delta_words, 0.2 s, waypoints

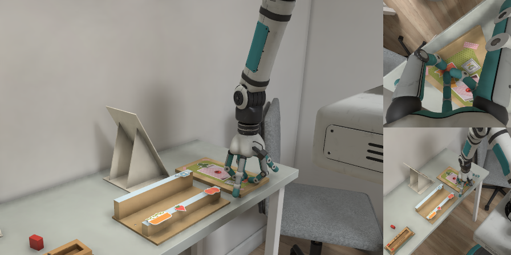R 169 439 955, 3 100 0, -76 2 65, 11, tips 0 -14 132, 113 -37 129, 8 10 131, -7 10 131, -110 -36 132. Base. Camera 451, 1 28 96, 100 -2 0

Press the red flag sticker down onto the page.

R down 4 near 2 tipaway 0 open 8t500498500i501500500m502505504r496506504l497499497 B500500500
